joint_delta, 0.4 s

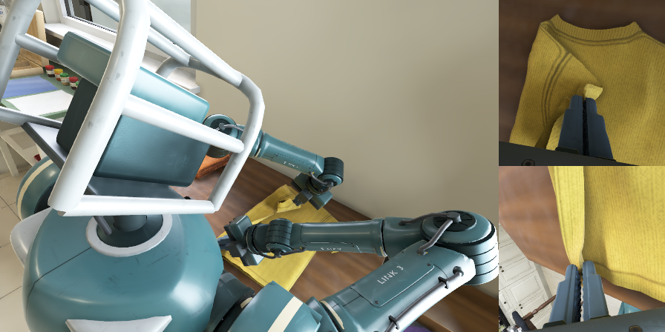R joints 112 27 -127 133 -120 12 -56, 286 50 30, -3 73 -68, 0 -68 -73, 5. L joints 103 -15 -120 49 -83 87 -122, 570 -23 45, 25 38 -89, 1 -92 -39, 2. Torso joints 263. Base. Camera -99 -248 614, 70 45 -56, 60 -79 12

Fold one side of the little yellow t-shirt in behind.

R449534520501452504495502 L465485511476458514502498
